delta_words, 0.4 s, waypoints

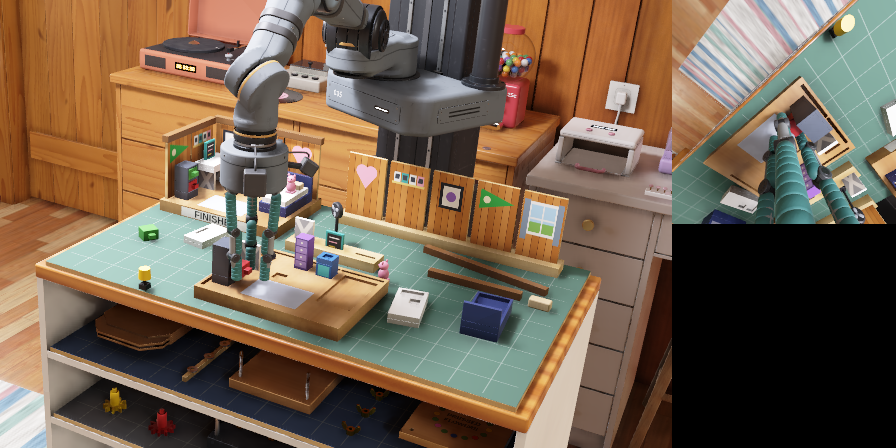R -88 618 1285, 1 100 -1, -91 1 41, 33. Base. Camera 681, 3 38 92, 100 -7 0

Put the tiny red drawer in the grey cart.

R left 6 down 1 away 2 tipaway 0 close 4 B500500500
